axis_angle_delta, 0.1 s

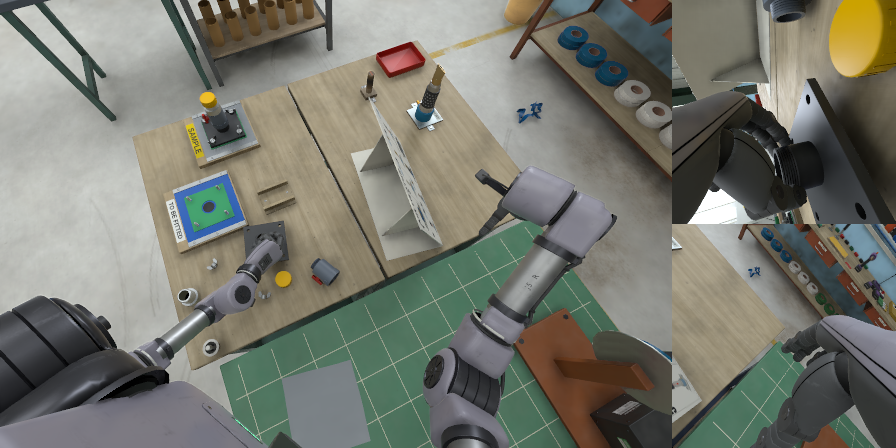R 621 -129 317, -13 -4 -99, 94 -33 -11, 96, tips 15 -12 123, 26 105 124, 5 106 125, -16 106 122, -40 102 103. L 311 367 65, 41 71 -57, -87 50 0, 40, tips 15 -17 124, 23 -72 125, 5 -72 125, -12 -41 57, -27 -39 52. Base. Camera 206 31 923, 30 20 -93, 57 -82 0

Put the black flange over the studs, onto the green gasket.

right position: 0.0 0.1 0.0; thumb: 0.0 0.0 0.0; index: 0.0 0.0 0.0; ring: 0.0 0.0 0.0
left position: -0.7 3.7 3.1; rotation: 0.88 -0.48 0.00 1.1; gripper: 2.6; thumb: 0.5 -4.6 -1.7; index: -0.2 2.5 -0.7; middle: 0.0 2.4 -1.0; ring: 0.0 -0.1 -0.2; little: 0.0 -0.1 -0.1
base: 0.0 0.0 0.0
